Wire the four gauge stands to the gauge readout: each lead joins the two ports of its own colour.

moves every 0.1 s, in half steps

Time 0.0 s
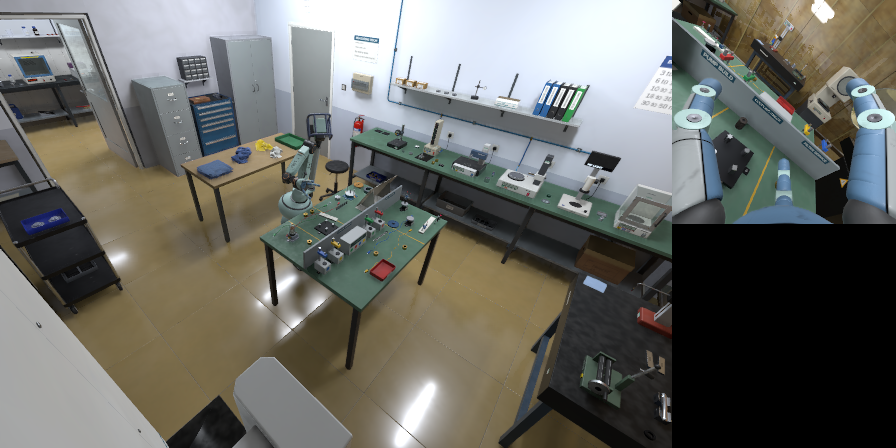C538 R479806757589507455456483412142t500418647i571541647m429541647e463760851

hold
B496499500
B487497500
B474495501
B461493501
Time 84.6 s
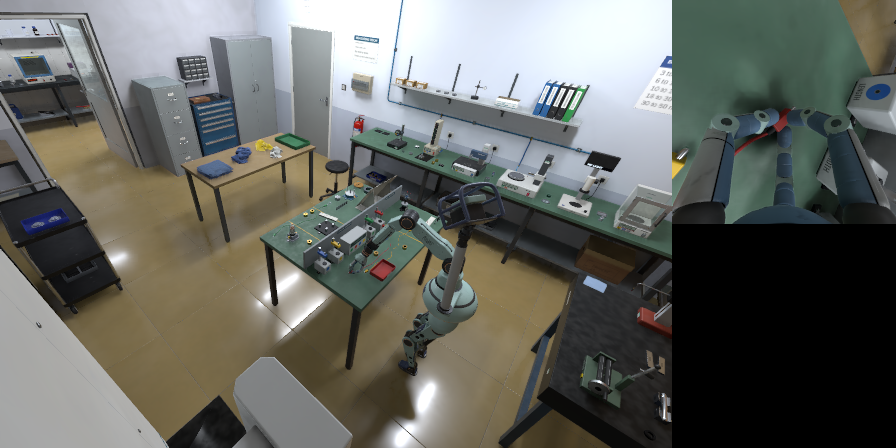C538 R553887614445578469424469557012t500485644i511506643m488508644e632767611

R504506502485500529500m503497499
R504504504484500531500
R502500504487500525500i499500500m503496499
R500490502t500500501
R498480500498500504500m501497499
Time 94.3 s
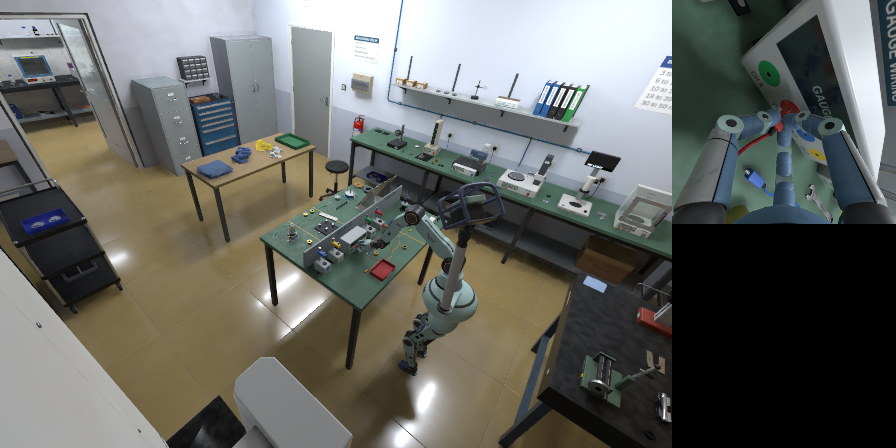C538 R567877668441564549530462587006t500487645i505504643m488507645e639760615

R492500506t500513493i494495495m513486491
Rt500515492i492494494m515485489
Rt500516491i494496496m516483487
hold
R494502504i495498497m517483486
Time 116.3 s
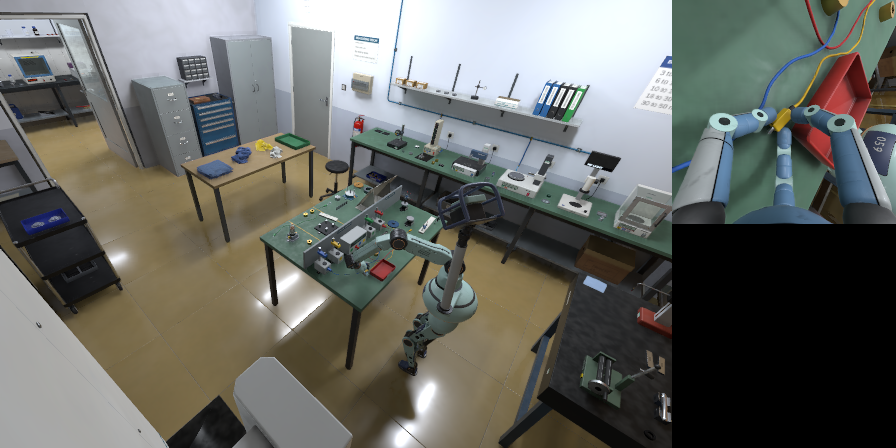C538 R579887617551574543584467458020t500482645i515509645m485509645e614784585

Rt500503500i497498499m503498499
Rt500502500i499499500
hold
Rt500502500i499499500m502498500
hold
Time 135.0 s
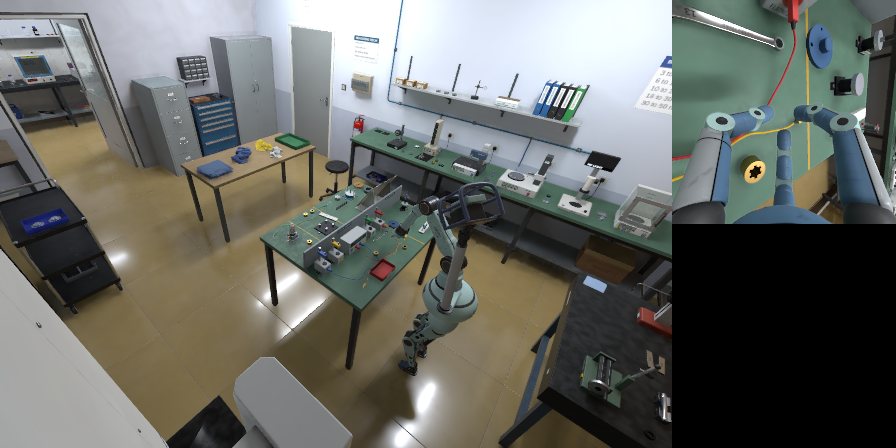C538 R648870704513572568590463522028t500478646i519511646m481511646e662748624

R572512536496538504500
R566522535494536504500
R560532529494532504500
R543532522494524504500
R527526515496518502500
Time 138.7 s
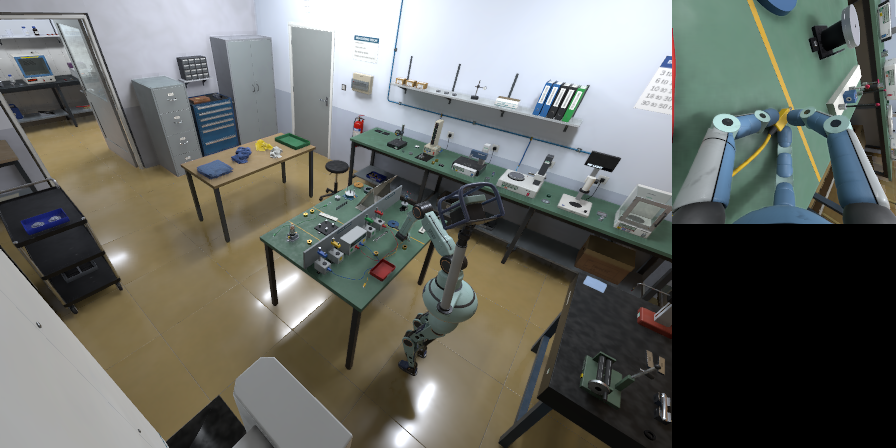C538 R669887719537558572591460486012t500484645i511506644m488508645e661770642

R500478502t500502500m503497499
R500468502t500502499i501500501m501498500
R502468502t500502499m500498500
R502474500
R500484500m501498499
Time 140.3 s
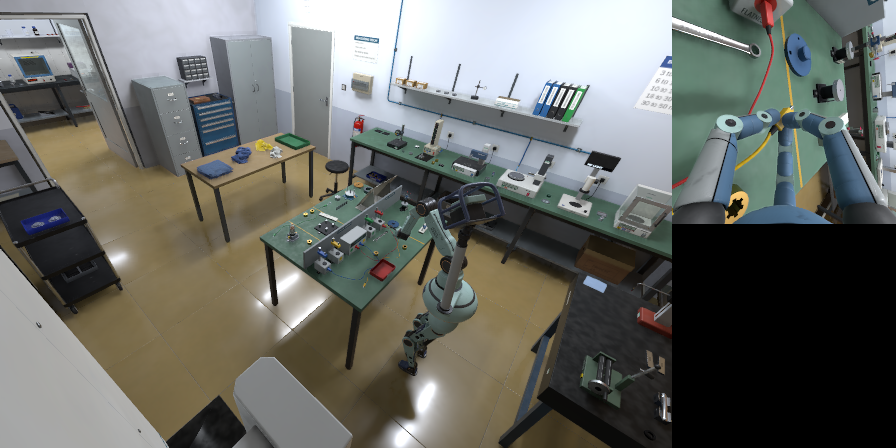C538 R648871710508558581588458522006t500486645i505503642m489508645e660755630

R432486469498462502500t500509496i497498498m509490494
R430490467498462502500t500510495i496498497m511489492
R428494465498462502500t500512494i494497497m513487491
R426498466498460500500t500513493i493496496m515486489
R426500468498460500500t500515491i492496495m517485487
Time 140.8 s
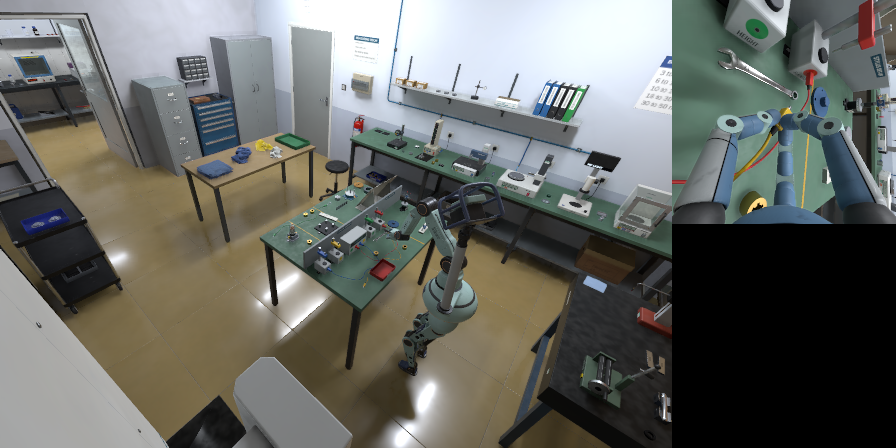C538 R627869701479559578575459551004t500487645i503502641m490508645e659751625

R426504468496462502500t500515492
R424508468496462502500i493497496
R422512468498462500500i494497497m516484487
R424516468498462500500
R424520468498460498500
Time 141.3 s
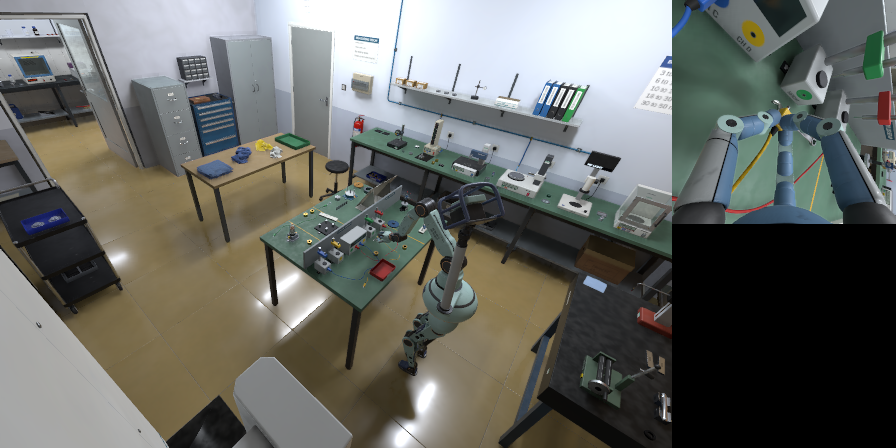C538 R606871691453560565553460575003t500487645i503502641m490508645e656753624

R426524470498462498500
R431526471498464498500i495498497m516483486
R445522477498472500500
R463514486498482500500
R482508493500490500500t500513493i499500500m514484489
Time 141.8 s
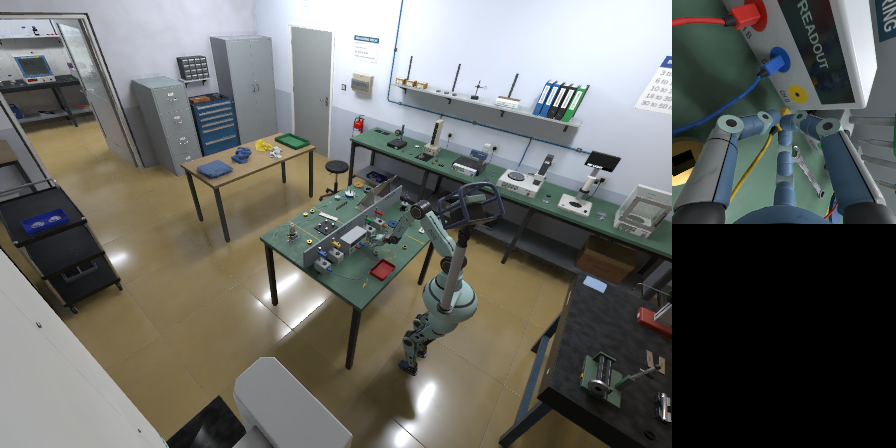C538 R590877683438562548529461587003t500487645i502502641m489508645e651758626

R494502498500496500500t500511494i502502502m511485491
hold
hold
hold
R494498506500506502500
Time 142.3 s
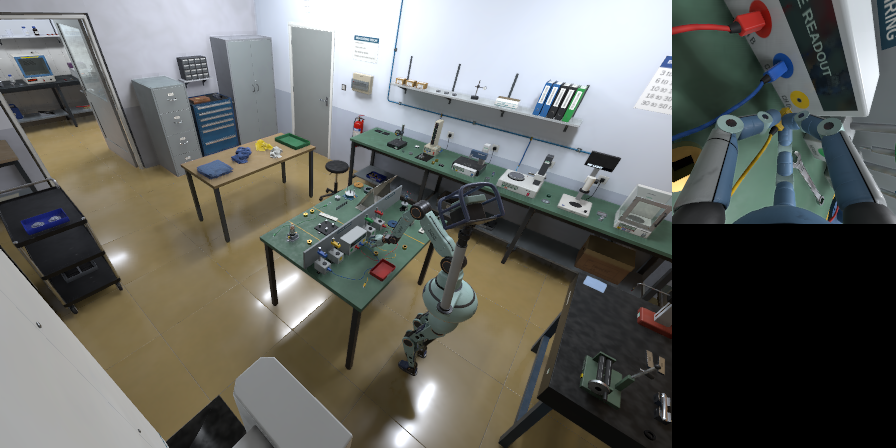C538 R589877683438562547528461588005t500487645i504503643m489508646e651759627

R489498511502512502500
R485498511502512502500
R486498509500508502500t500507496i505502502m506489494
R488498509500504500500
R489498511i500499498m506491495
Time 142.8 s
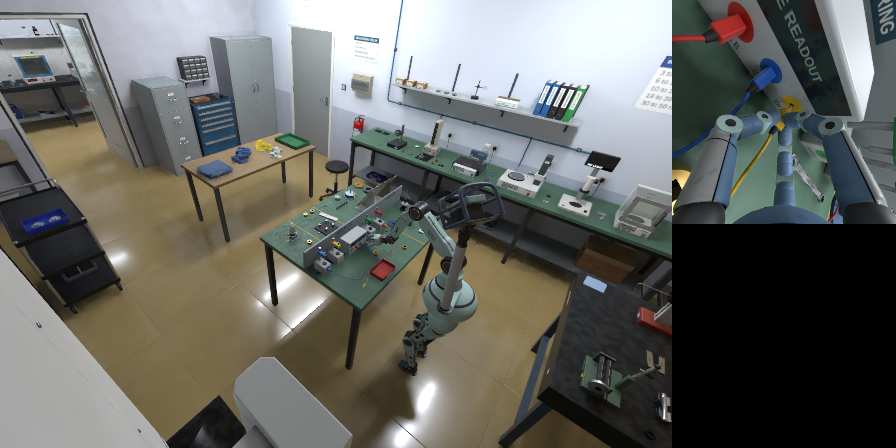C538 R586877686441561552535461585007t500487645i506504644m489508646e648760625

R491500510i497498498
R490502508t500508496i496497497m507491495
Rt500510495i495497497m510489493
Rt500511495i495497497m512488492
Rt500513493i494497496m514486490
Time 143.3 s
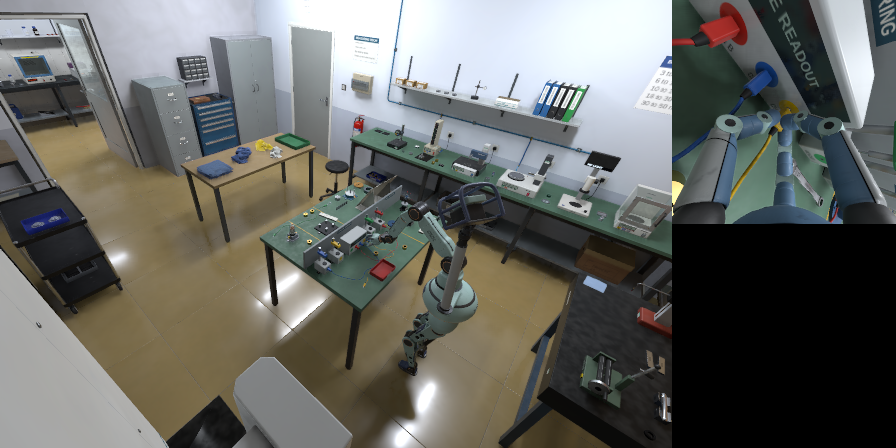C538 R584877687441561553535461585004t500487645i503502641m489508645e648761626

Rt500514493m515485488
R496500504t500515491i493496495m517483486
R492502508i493497496
R489504511
R491504510m516484487
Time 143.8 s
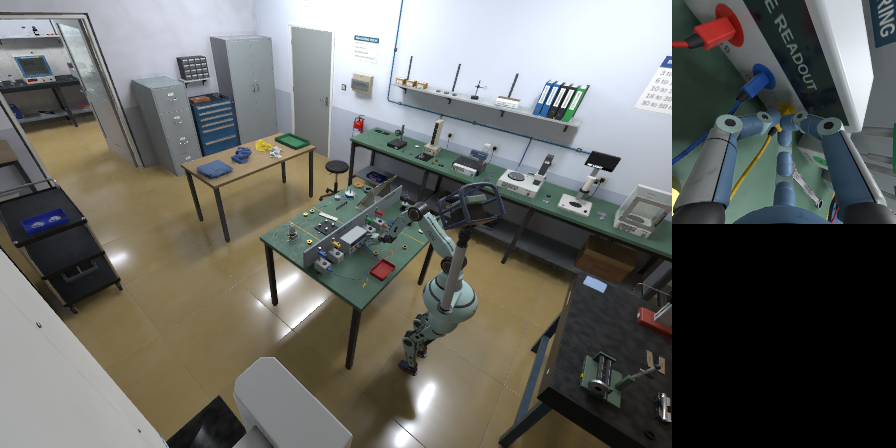C538 R583877688441561553535461585004t500487644i503502640m489507645e648761626

hold
R496502504
R500502500i494498498m517484487
R502500498
R504500498
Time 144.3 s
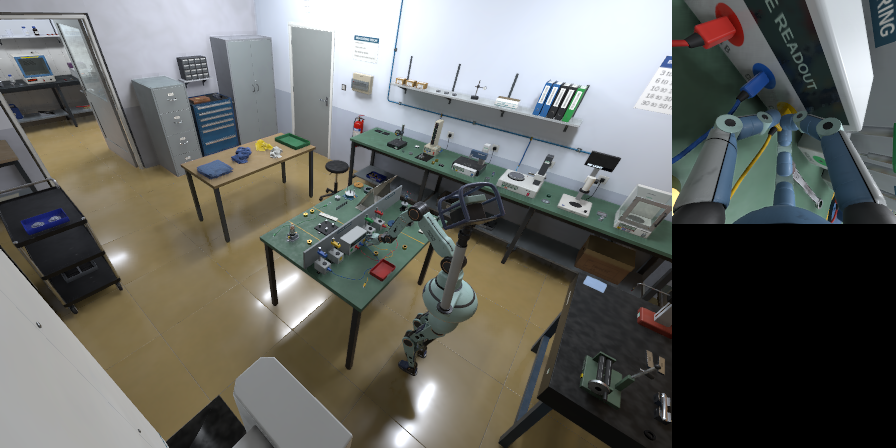C538 R583877688441561553535460585004t500487644i503502641m489507645e648761626

Rt500513493i497500499m515485488
R502500498t500511495i501502501m512486491
Rt500513494i498501500m514485489
Rt500514492i496499498m516484487
Rt500511494m514489491
R500500500t500504498i499499499m504495497
Rt500498500i501500500m499500500
Rt500496500i503501500m497501500
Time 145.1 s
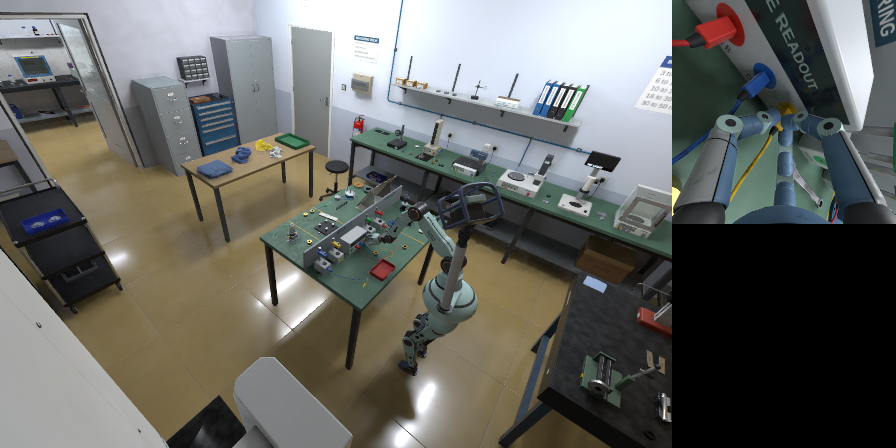C538 R584877688441561553535461585006t500486645i503503642m488509646e648761626

Rt500495500i505503501m495502500
Rt500492501i511506503m493502500
Rt500495501i512506504
Rt500497501i510505503m496501501
R502498498t500499501i507504503
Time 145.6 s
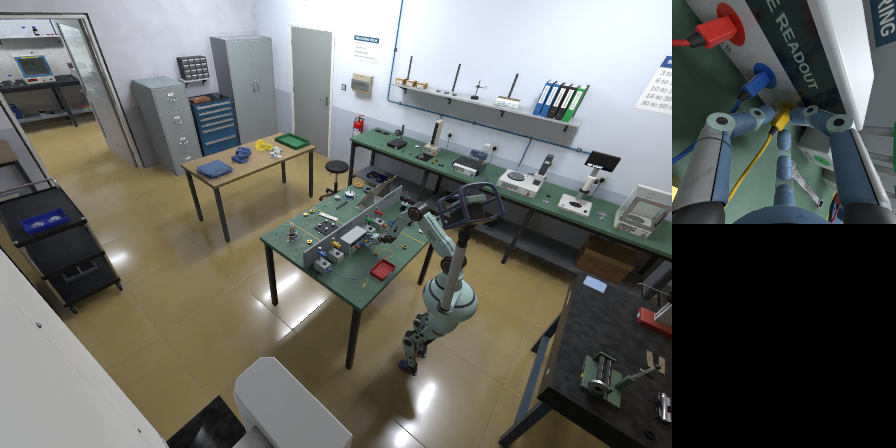C538 R584877688441561553535461585025t500478646i515509645m481511646e648761626

R508486494
R515474487
R521460473500496500500
R522456459500490500500
R515466441500480498500
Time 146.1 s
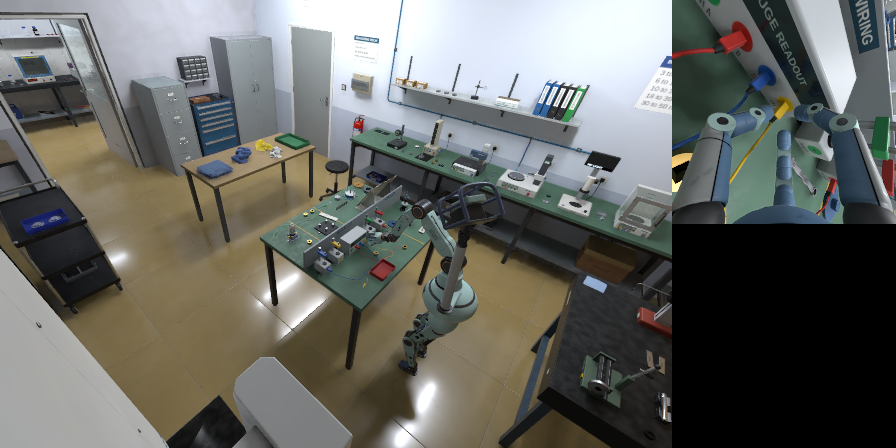C538 R588869682439561551532460586028t500478647i519511647m480511647e652753622

R505482430500468496500
R494494428500464496500
R488500428500462498500
R486504429498460498500
R489504430498462498500
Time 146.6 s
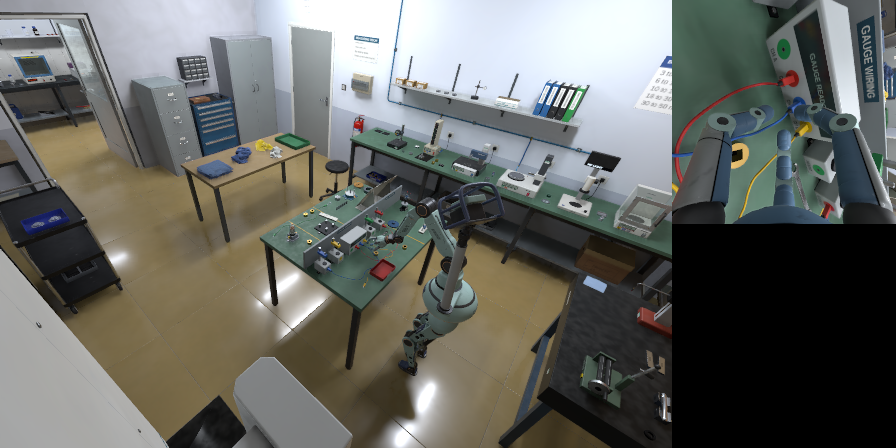C538 R586867662428563530503460591028t500478647i519511647m480511647e655748618

R489504432498462498500
R489504434496462498500
R489504434496462498500
R489504434498460498500
R487504437498460500500
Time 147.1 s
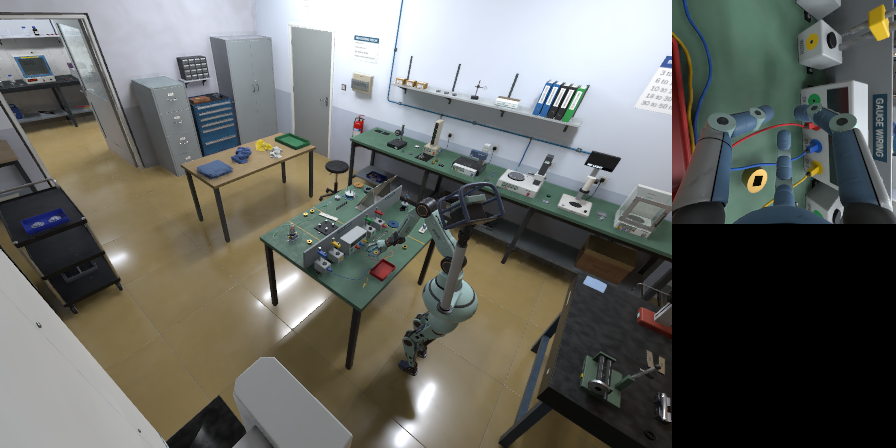C538 R584868643424564502470461587028t500478647i519511647m480511647e655748617

R487504439498460500500
R489504440498462498500
R489502440498462498500
R487502445500464498500
R487502445500462498500
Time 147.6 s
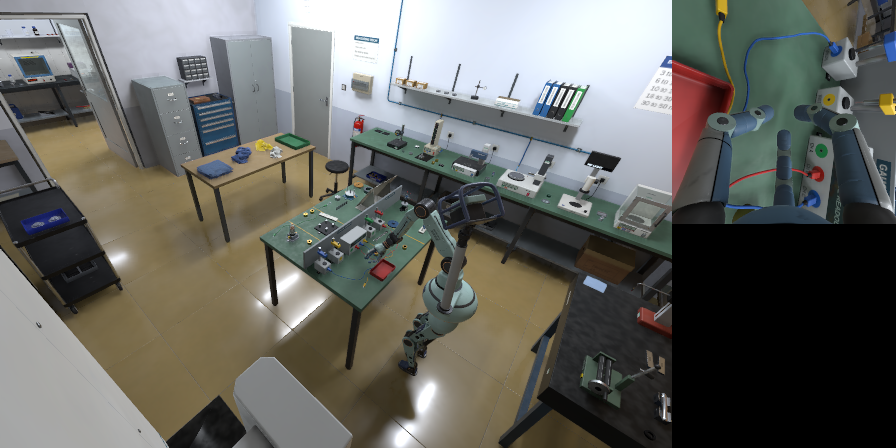C538 R581869628428565478444463574028t500478647i519511647m480511647e652749616

R487502445500462498500
R489502446502462498500
R489502446504462498500
R490504450504462496500
R488504451504462496500
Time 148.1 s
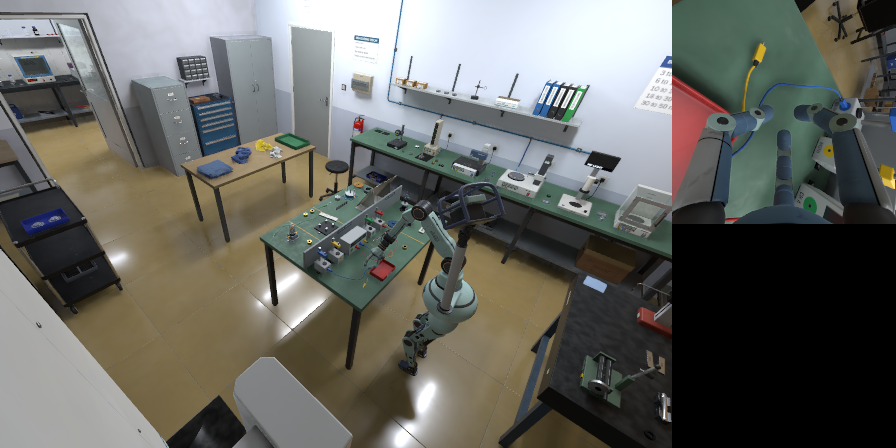C538 R578870611443568454419463545028t500478647i519511647m480511647e648751614

R488506453504462496500
R490512454506462496500
R490518458508464496500
R490522460508464496500
R490524464508466494500
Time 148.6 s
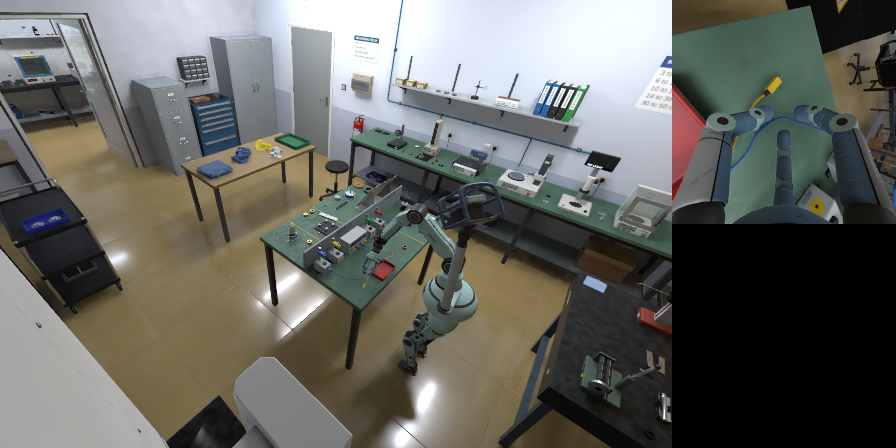C538 R576873599462573443408465516028t500478647i519511647m480511647e640756610

R493524470506470494500
R495520476504476496500
R497512488504488498500
R500504496502496500500
hold
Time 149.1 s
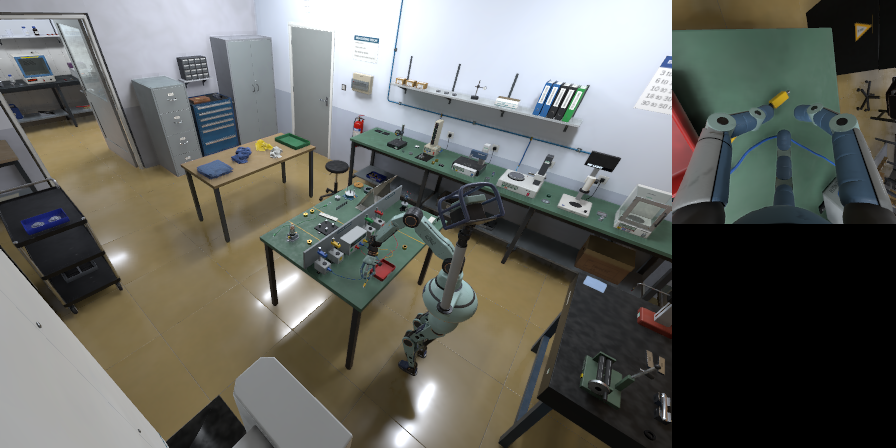C538 R575878593478577440405468494028t500478647i519511647m480511647e635760608

hold
R500508492
R497518480
R497524472
R499526472
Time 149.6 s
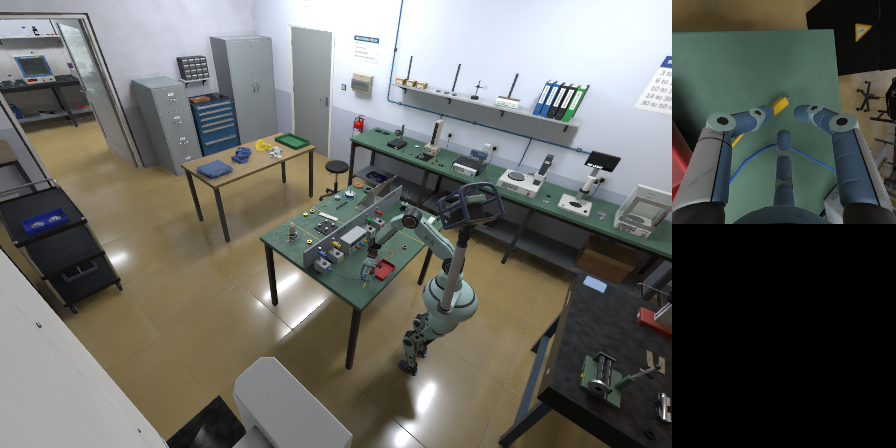C538 R575881590478577440405468494028t500478647i519511647m480511647e633761607

R499524480
R497520488
R498518492
R498516494
R498510496
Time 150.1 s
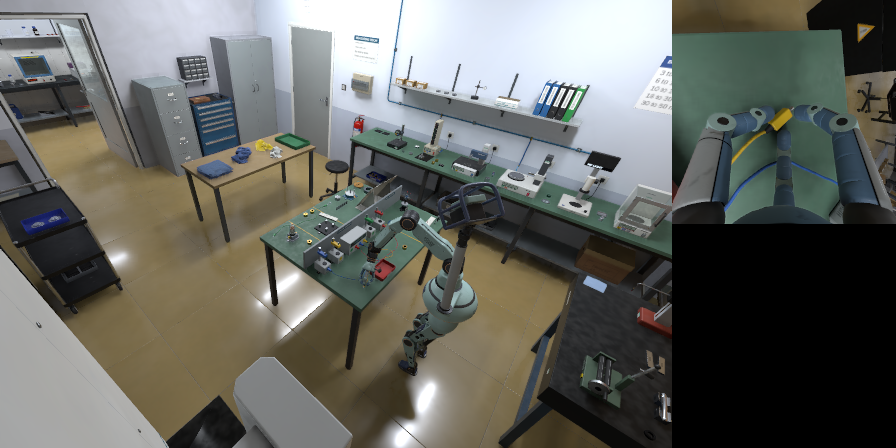C538 R575886586478577440405468495027t500479646i519511647m481511647e631764606

Rt500498501
Rt500497501
hold
Rt500498501i499499499m500499500
Rt500502500i494497498m504497499
R498508498t500504499i492496497m506495497
hold
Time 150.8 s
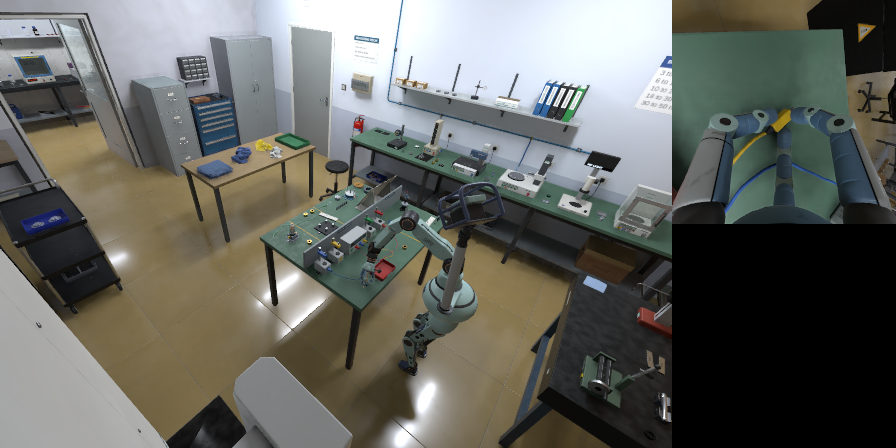C538 R575887586478577440405468495016t500484644i514508645m485508645e630765606

R498506500t500502500i495497498m504497498
hold
hold
Rm503498499
R500504500494500502500t500500501
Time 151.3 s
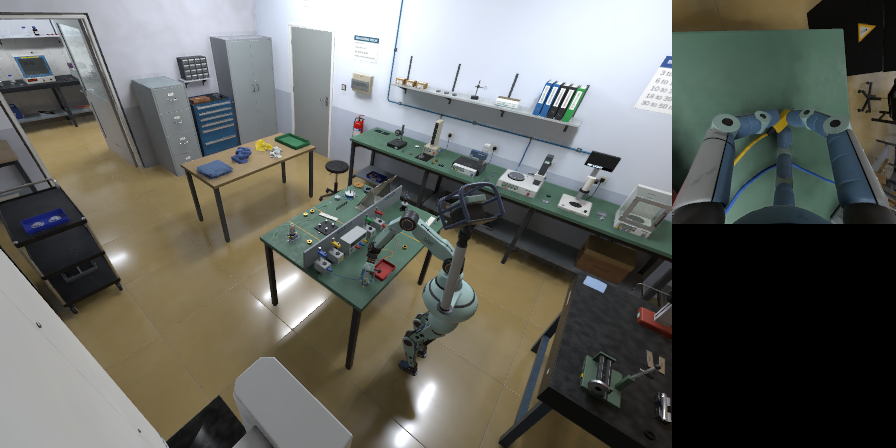C538 R574887586478576439405468495012t500486644i510506643m487508644e630765606

R500504502486500507500m503497499
R500504502480500509500i499499500
R500504502478500509500m503496499
R500498502482500507500t500501500
R500490500i499499500m504496498
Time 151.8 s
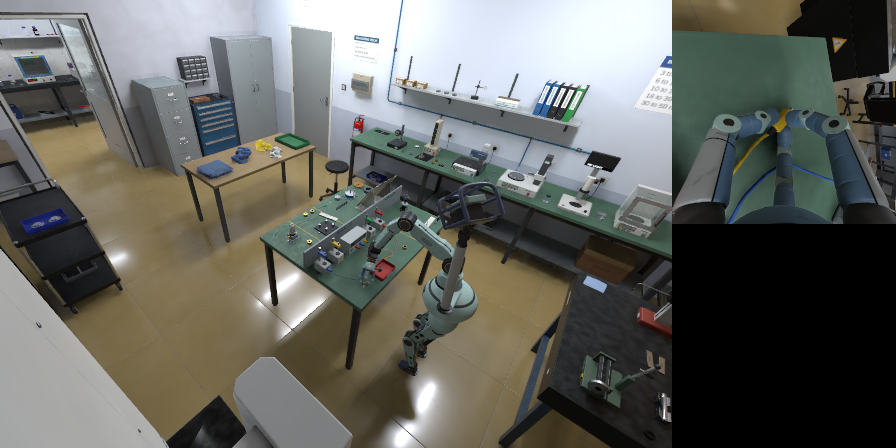C538 R575887586473564428408462500011t500485645i509505643m487508645e630770612

R500478498m503497499
R500468498t500501500i502501501m501498500
R500468498i502501501m500498500
R498474500i501501501m501498499
R500484500
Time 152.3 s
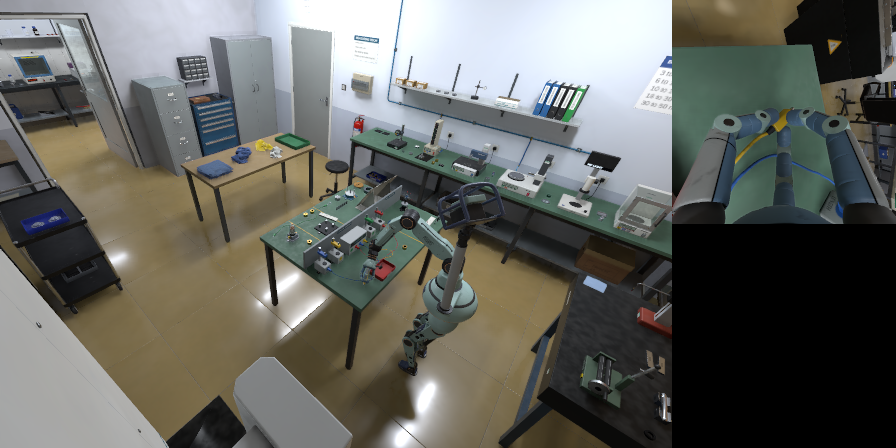C538 R574880586473564428408462500012t500485646i510506644m487508646e632766610

hold
R500498500
hold
hold
R496496504498510502500t500505498i496498498m505496498
R493492510494522504500t500506498i495497498m506495497
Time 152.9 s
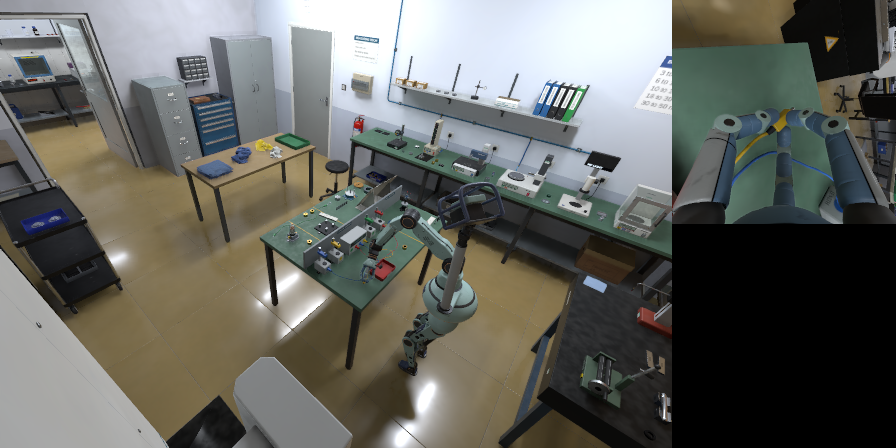C538 R574878586469563429408461506010t500486645i509505644m487508645e633764610

R491488516494530504500i495497498
R489486521494534504500t500506498m506494497
R487484523494538506500t500507497i497498499m507493496
R487484523496538506500t500508496i496498498m510491495
R487484525498538506500t500510495i495497497m512490493
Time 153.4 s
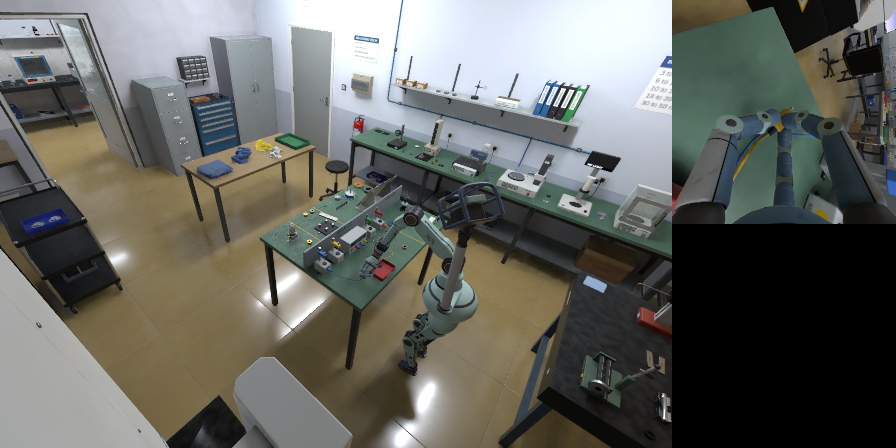C538 R569874592444558441417457537006t500487645i505503642m488508646e637760611

R485484525500538504500
R485486525502538504500m511490492
R483486525502538504500i498499498m511489492
R481488525504540504500
R479490527504538502500
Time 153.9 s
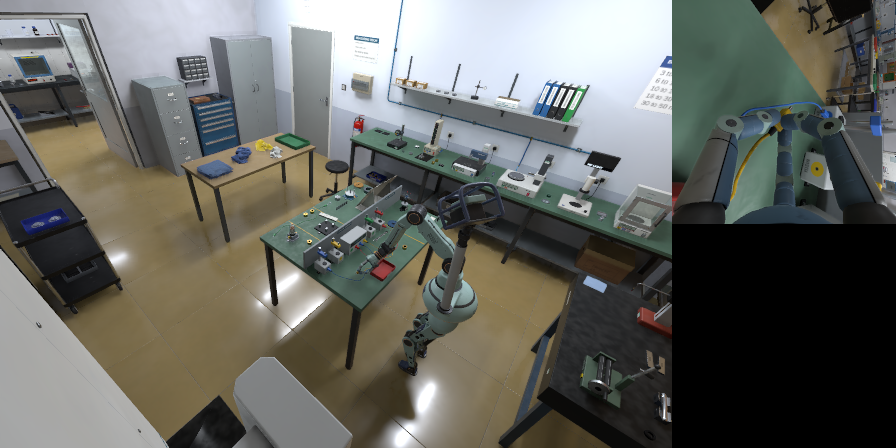C538 R564870600425556466437454562005t500487645i504502641m489508646e640755608

R479490529506538500500t500511494i498499499m512488491
R479492529506538500500t500510495i499499501m511488492
R477494527506538500500t500512494i498499500m513487491
R477498527506536500500t500513493i496498498m514486489
R477500529506536498500t500515492i494496496m516484487
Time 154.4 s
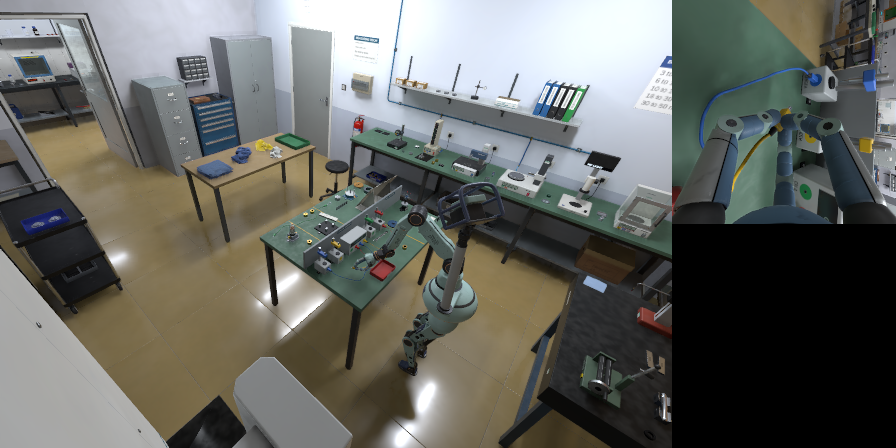C538 R558869609418558496461450578004t500487645i503502642m489508646e639752601

R476502531504538498500
R476504531502538498500i495497497
R476508533502538496500
R474510533500538496500
R474512531496538496500
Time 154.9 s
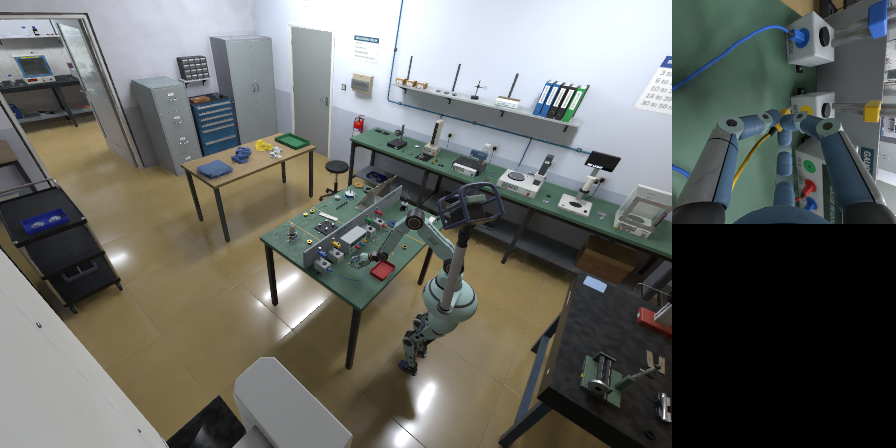C538 R551871619424560524488451586004t500487645i503502641m489507646e635754596

R474514531494540496500t500515491m516483486
R474516531492538498500
R475518529490538498500i496498498
R477520529488536499500
R479516525488530501500
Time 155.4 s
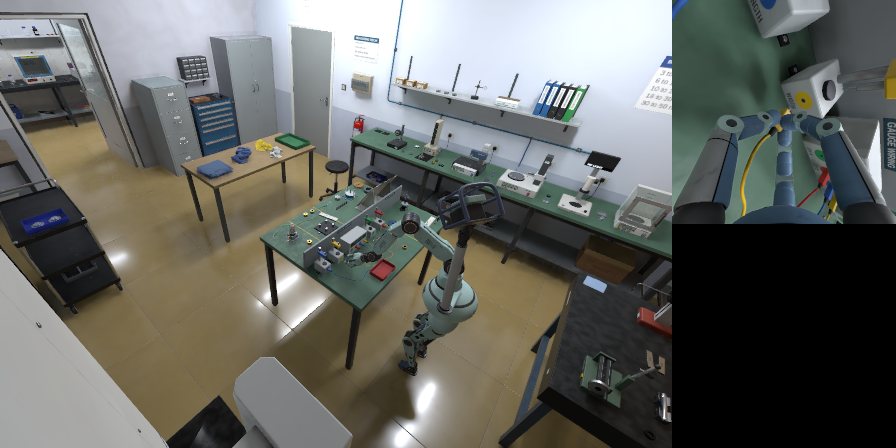C538 R545876627437565542518460590004t500487645i503502642m489507646e629760593

R483512521490524502500t500511494i504502503m510486491
R491506510494514500500
Rm511485491
Ri501501501
Rt500508496i496497497m508490494
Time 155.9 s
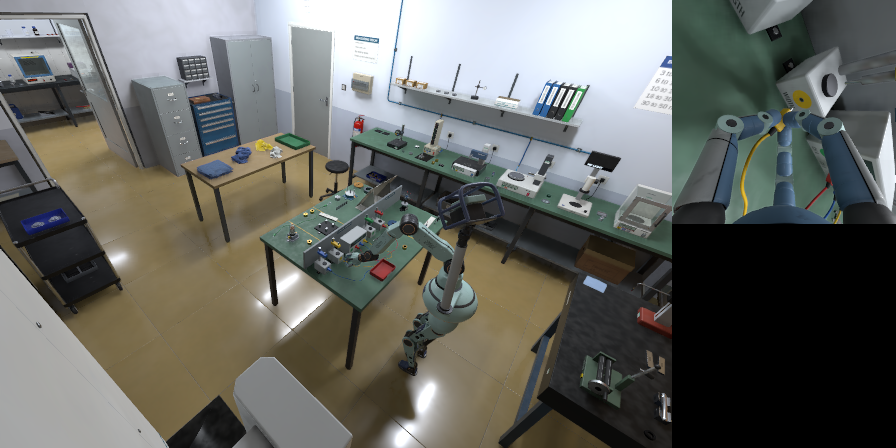C538 R543877629440567544525463589006t500487645i506504644m488508646e627762593

R500500502t500506497i498498498m506492496
R492498508502504500500i501501500m506491495
R487496513500510498500t500508496m507490494
R483496513500510498500t500507497i503503502m507490495
R485498511500506500500i498499499m507492496
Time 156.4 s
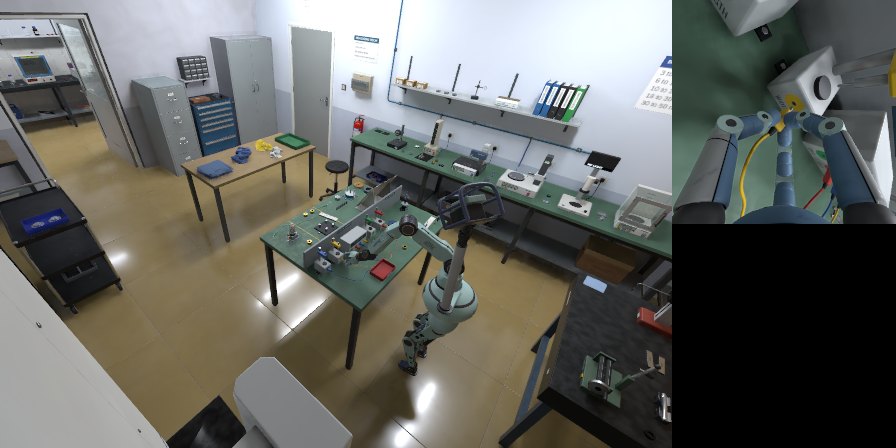C538 R541877631443567548530462588007t500487645i506504644m488508646e626763592

R487500511i498498498
R489500511
R490500508
R490500508500500500500t500508496i499499499m508491494
R492500506t500509495i497498498m510489493
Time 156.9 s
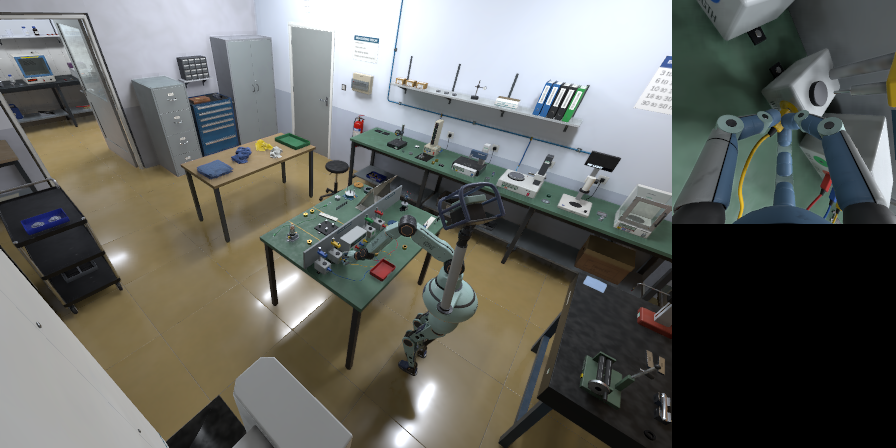C538 R538877634444567548530463588005t500487645i504502642m488508646e625765593

Rt500511494i495497497m512488491
Rt500512493m513487490
Rt500514493i494497497m515486489
R496502504t500515492i492496495m517485487
R492504506
R489506511
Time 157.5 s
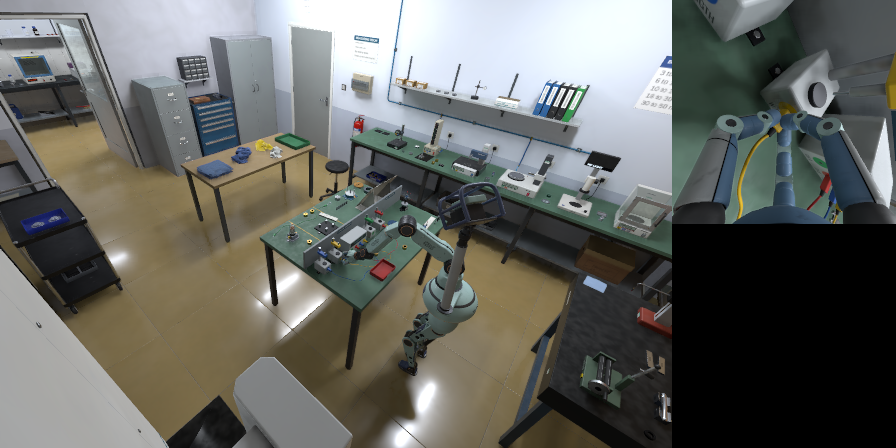C538 R537877634444567548530463588004t500487645i503502641m488507645e625766593

Rm517485487
hold
R498502502i494497496
R502500498
R502500498
